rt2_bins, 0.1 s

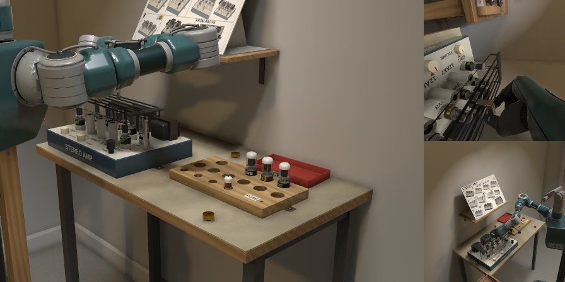R 520 52 999, 69 -20 -69, 29 96 2, 0, tips 17 37 124, 16 59 126, 6 45 62, -10 42 57, -20 38 54. Base. Camera -825 -877 1361, 87 38 -31, 40 -92 1

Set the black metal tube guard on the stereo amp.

0 128 128 127 128 128 128 255 128 128 128 128 128 128 128 128 128 128 128 128 128 128 128 128 128 128
